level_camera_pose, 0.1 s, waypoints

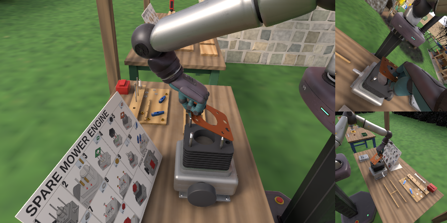R 75 373 499, -1 100 0, 100 1 -7, 0, tips 16 51 120, 16 59 123, 7 45 62, -10 43 56, -22 42 51. Base. Camera 628, 1 59 81, 100 -3 0
R519593375499600500600501493000t500500500i500500500m500500500r500500500l500500500 B500500500

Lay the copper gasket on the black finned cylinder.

R517595375t504511494i504475488r500501499l500501499 B500501500
